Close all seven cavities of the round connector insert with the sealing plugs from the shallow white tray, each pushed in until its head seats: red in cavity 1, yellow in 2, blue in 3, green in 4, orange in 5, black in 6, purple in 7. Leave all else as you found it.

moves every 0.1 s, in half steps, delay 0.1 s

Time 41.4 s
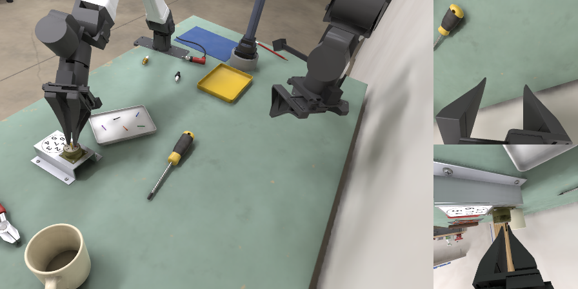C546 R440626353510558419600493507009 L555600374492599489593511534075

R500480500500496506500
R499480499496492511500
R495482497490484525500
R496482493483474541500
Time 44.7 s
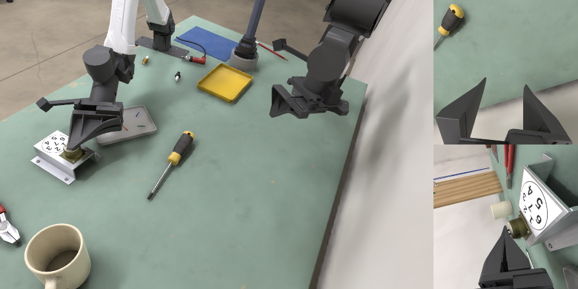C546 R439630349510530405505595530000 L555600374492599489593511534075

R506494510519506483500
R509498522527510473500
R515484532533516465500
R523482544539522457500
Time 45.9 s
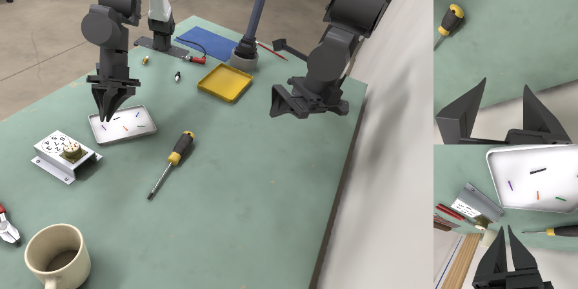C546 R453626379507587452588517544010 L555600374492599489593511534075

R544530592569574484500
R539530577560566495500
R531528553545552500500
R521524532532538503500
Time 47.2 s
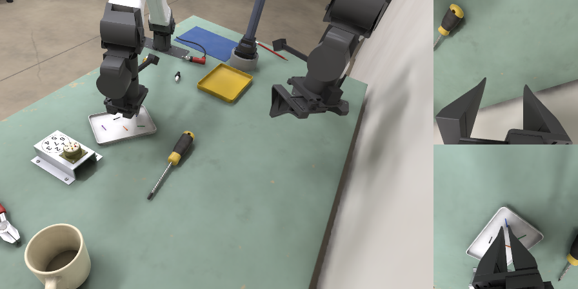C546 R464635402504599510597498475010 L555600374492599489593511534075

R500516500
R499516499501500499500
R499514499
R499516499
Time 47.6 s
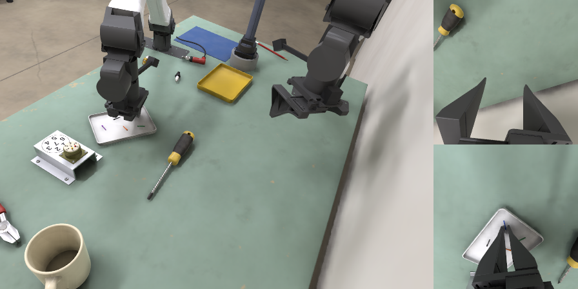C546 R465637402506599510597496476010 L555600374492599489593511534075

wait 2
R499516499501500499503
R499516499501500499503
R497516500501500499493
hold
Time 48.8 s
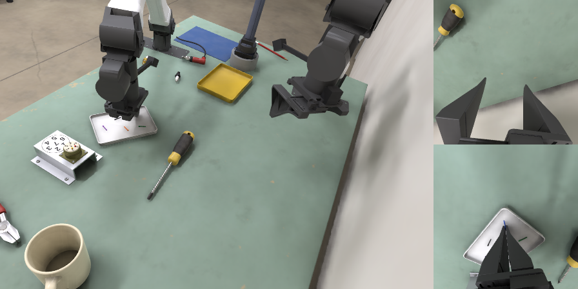C546 R465637402507599510597496476003 L555600374492599489593511534075

R497490500503524503500
R501496499504548504506
R501498499504574507500
R500498497504588510500
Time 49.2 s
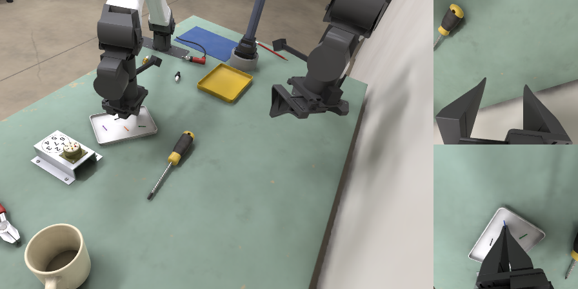C546 R465636402507599511592498461002 L555600374492599489593511535075

R499500499505594512500
R500500497505596512500
R500500500505598509500
R500502500505594509500
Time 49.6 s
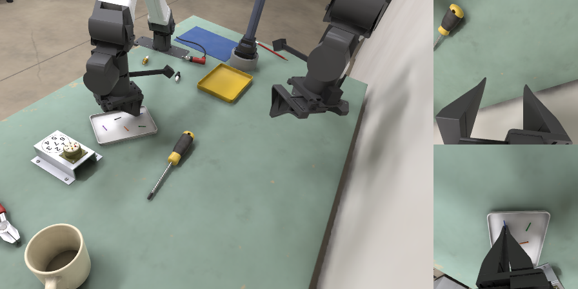C546 R465636402506599510551506414002 L555600374492599489593511534075

R499502499505578509500
R499502499504558507500
R499508501501534504500
R500514503
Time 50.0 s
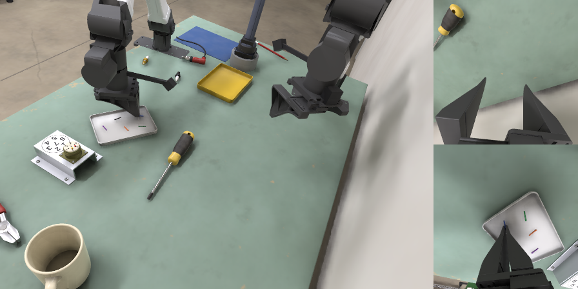C546 R465637401506599510499510401002 L555600374492599489593511534075

R500512503
hold
hold
R497512503501500501510
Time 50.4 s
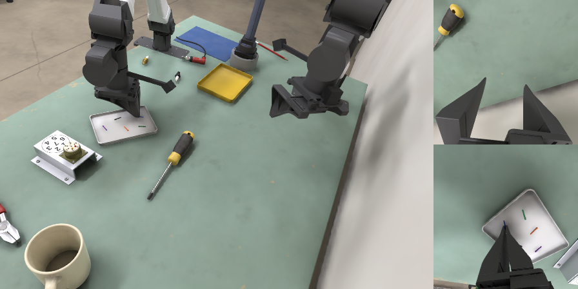C546 R466638401506599509493510401002 L555600374492599489593511534075

R497510503501502501507
hold
R498512504503500500500
R498502504
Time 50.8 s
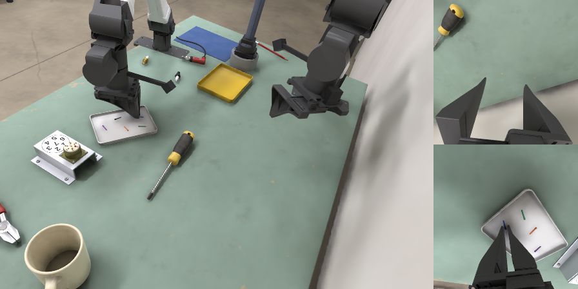C546 R466638401506599509493509401009 L555600374492599489593511534075

R498488504
R497480503503500497500
R496480498502500490500
R499486496500502482500
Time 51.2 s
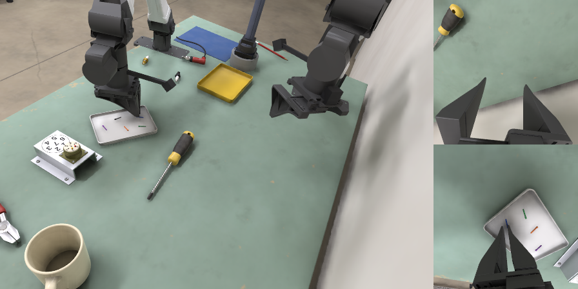C546 R466636402507599511493511401009 L555600374492599489593511534075

R500494494500502473500
R502498496501502465500
R502500496498502459500
R502500496497504457500
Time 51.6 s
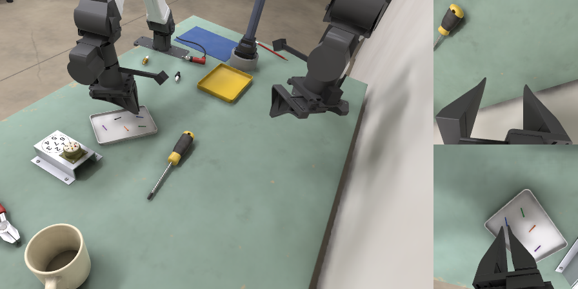C546 R466634401524596511494513401009 L555600374492599489593511534075

R502500493495506461500
R502500493493506468500
R502502496494504476500
R501506499497502484500
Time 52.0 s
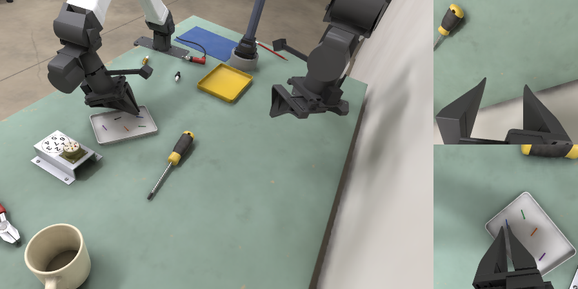C546 R466634400548587507494512401009 L555600374492599489593511534075

hold
hold
hold
R504508496503500497500
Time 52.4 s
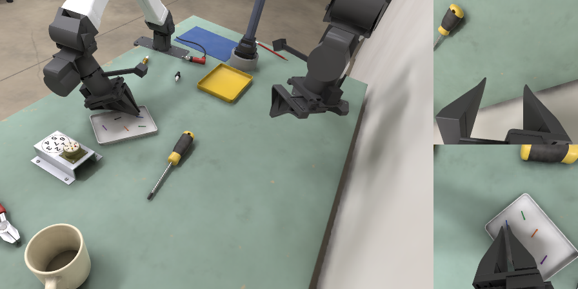C546 R467634400554584505494510401009 L555600374492599489593511534075

R510512494506500498500
R507514493
R504510496
R501512499
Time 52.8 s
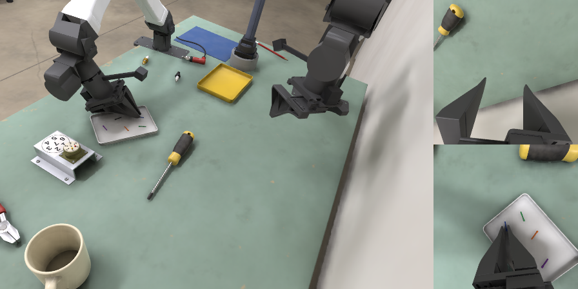C546 R468635399555583507494513401009 L555600374492599489593511534075

R501514499
R501514499
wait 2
R501514499500500500503
R501514499500500500503
R500516500503500500494
hold
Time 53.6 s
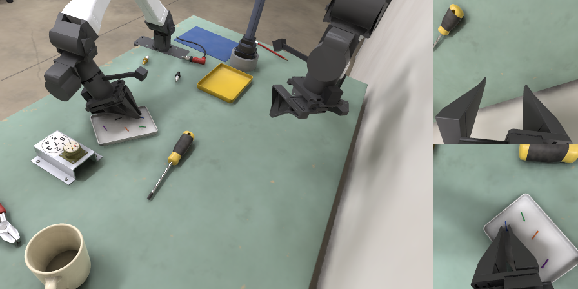C546 R468635399555583506494512401012 L555600374492599489593511534075

hold
hold
hold
hold
R493500493493494504497
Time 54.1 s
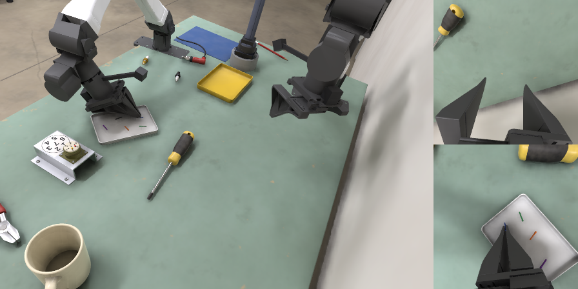C546 R468635399555583507493512401003 L555600374492599489593511534075

R486484481481486506500
R478474463464474511500
R472470450448464517506
R463468440436454524500
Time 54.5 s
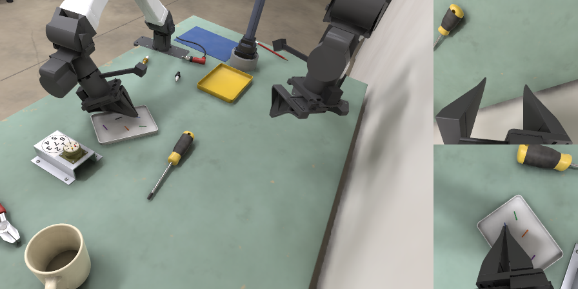C546 R465632395552585501502500400002 L555600374492599489593511534075

R450466432429446531500
R444460419420438542500
R447460413418436549500
R444464413420438555500
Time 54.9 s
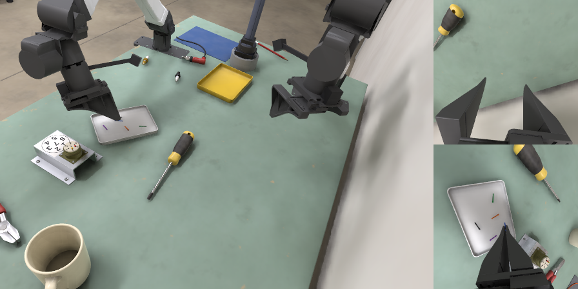C546 R457627382539589476540460417002 L555600374492599489593511534075

R447472416424440556500
R450476419430446559500
R454480423432450562500
R460488434441458560500
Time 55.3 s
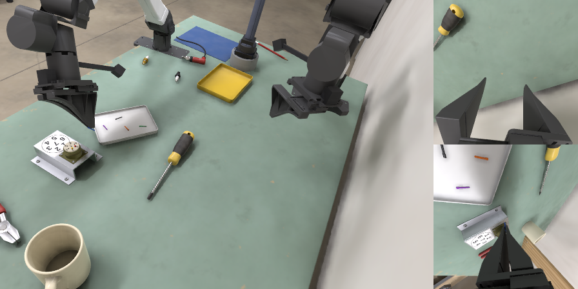C546 R446622366523579444582453467002 L555600374492599489593511534075

R468502448454466554500
R477512465466476543500
R487512477476484530500
R494506487483490520500
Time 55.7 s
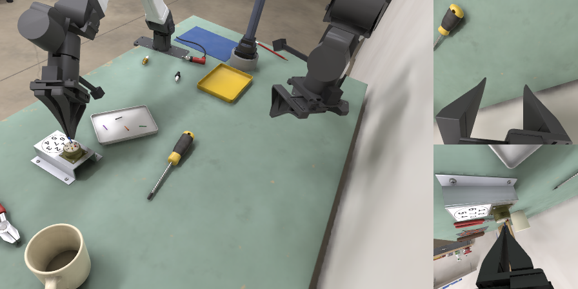C546 R440623355513563424598481501002 L555600374492599489593511534075

R498500491489494512500
R499494496493498507500
hold
hold
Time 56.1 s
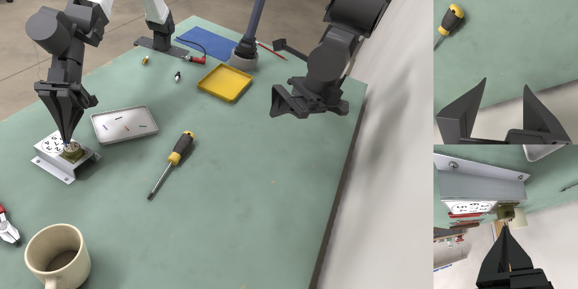C546 R439624353511558419599491507002 L555600374492599489593511534075

hold
R504500502501500499500
R505500503
R503502500501500499500
hold
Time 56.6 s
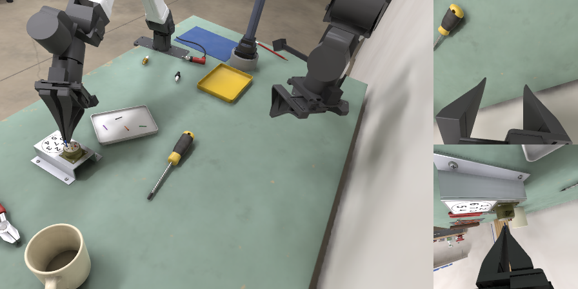C546 R439625353511558419599490507002 L555600374492599489593511534075

R501502499
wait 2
R504504499
R504508502500498500500
hold
R504508502500498500500
hold
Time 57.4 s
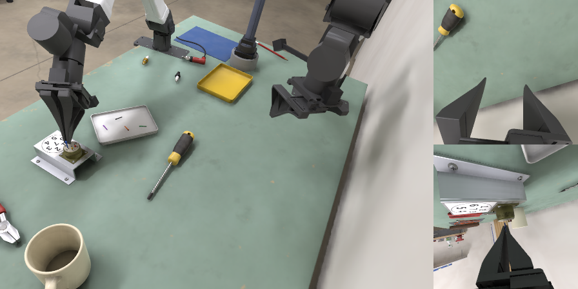C546 R439625353511558419599490507002 L555600374492599489593511534075

hold
hold
R503504500
R503508503501500499500
R501510504
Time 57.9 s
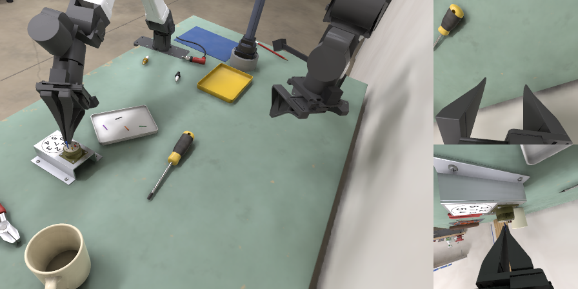C546 R439626353511558419599490507002 L555600374492599489593511534075

R504508502
hold
hold
R502512506
R502516506
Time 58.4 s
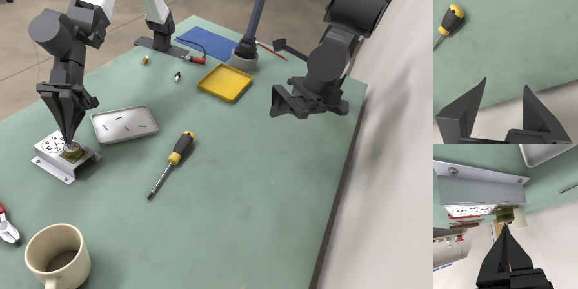C546 R439626353511558419599490507002 L555600374492599489593511534075

R505520506
R504520507
hold
hold
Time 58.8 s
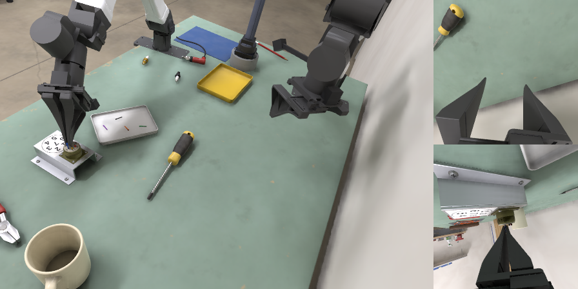C546 R439627353511557418599491507002 L555600374492599489593511534075

hold
R504516507506500498510
R504516507506500498507
hold
hold
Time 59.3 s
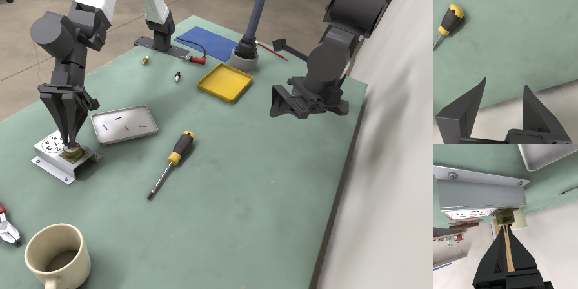C546 R439627353511557419599490507009 L555600374492599489593511534075

R501502504503500500500
R497478497501500501500
R493468495500502500500
R498472494497504497500
R503484497497514484500
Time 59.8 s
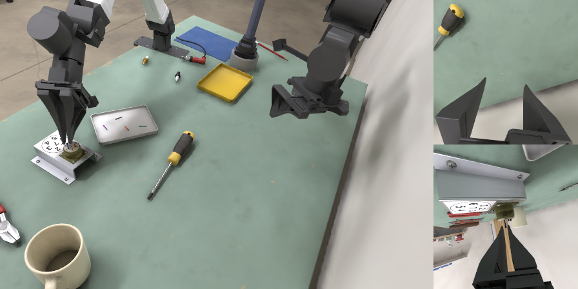C546 R438624353511557419599490506009 L555600374492599489593511534075

R502488496495528470500
R498488494491542454497
R495490491490554440500
R495492491487560428500
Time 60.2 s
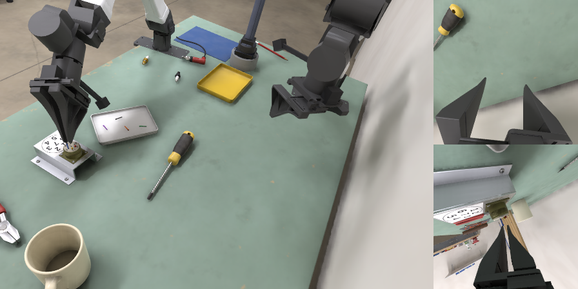C546 R439623352506553415593467486002 L555600374492599489593511534075

R498494489484562421497
R498496486478560418500
R499498487477554419500
R498502489476546428500
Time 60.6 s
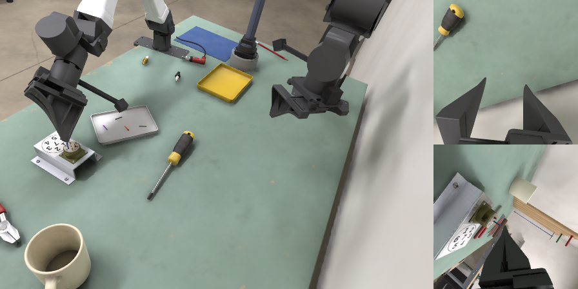C546 R438622350495542409551423461000 L555600374492599489593511534075

R495508491480542435500
R492514497484534445500
R494516500486524457500
R500516500489516470500
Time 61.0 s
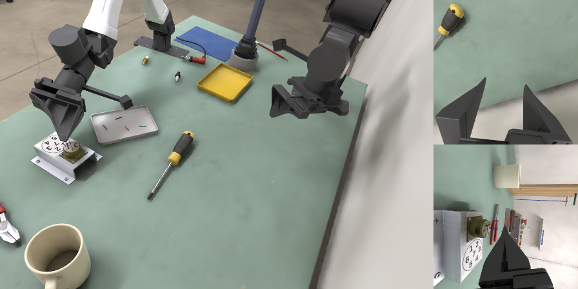C546 R438623348487533406504406466000 L555600374492599489593511534075

R500514500494510481500
R503508500498506489500
R503506500
hold
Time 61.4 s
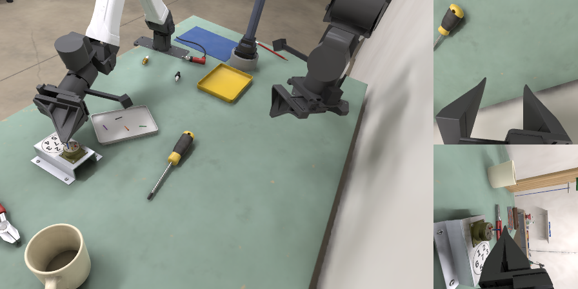C546 R437624348485531406490405470000 L555600374492599489593511534075

hold
R505512503499498499500
R510518505497496497500
R512530505500496497500
R508536506506500498500
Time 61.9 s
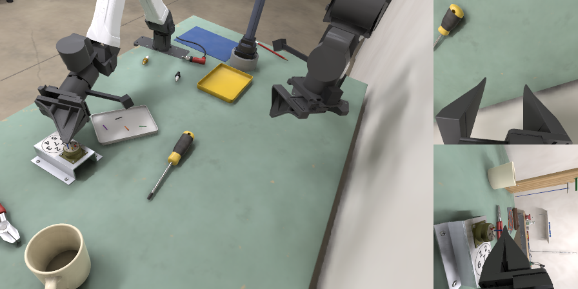C546 R438625349486530406490405471000 L555600374492599489593511534075

R504546510510502496500
R505560514514500495500
R505572517517500495500
R509578519520500496500
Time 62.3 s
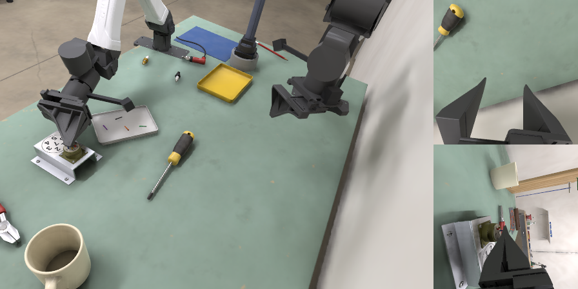C546 R438628349486530406489405471000 L555600374492599489593511534075

R508586525523500496500
R508592530527500495500
hold
R510588529
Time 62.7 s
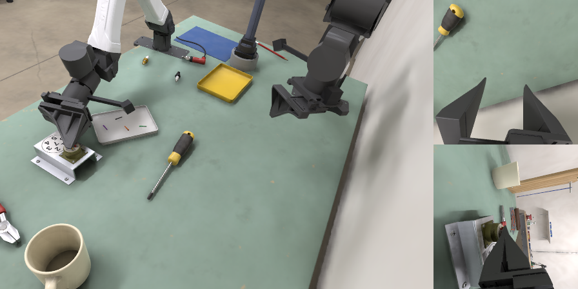C546 R438629349486530406489405471000 L555600374492599489593511534075

R510588529
hold
R507580526524500494510
R503540513517500495500
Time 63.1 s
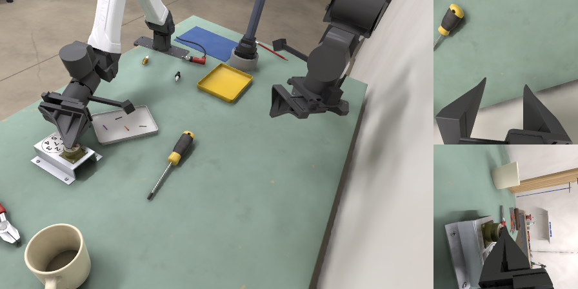C546 R438629349486530406489405471000 L555600374492599489593511534075

R504504504511498498500
R507492507517496498500
R515480514521494497500
R518472524530492495500
